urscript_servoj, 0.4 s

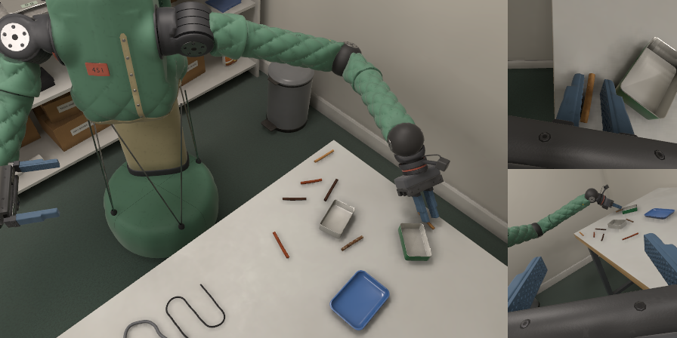R joints 41 21 -14 117 -71 76 -24, 655 -51 259, -14 99 -7, 99 13 -10, 110. L joints -23 69 34 105 -126 58 26, 673 822 29, 71 25 -66, 33 -94 1, 20. Torso joints 509. Camera 1217 294 949, -63 8 -77, 12 99 0
servoj([0.7127, 0.3735, -0.2365, 2.0411, -1.2339, 1.3288, -0.4131]) # right
rq_move(0) # right
servoj([-0.3976, 1.2014, 0.5903, 1.8317, -2.2068, 1.0150, 0.4500]) # left
rq_move(208) # left
set_torso([0.509])

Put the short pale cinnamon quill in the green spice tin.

servoj([-0.4046, 1.1969, 0.5753, 1.8305, -2.2230, 0.9955, 0.4573]) # left
rq_move(217) # left
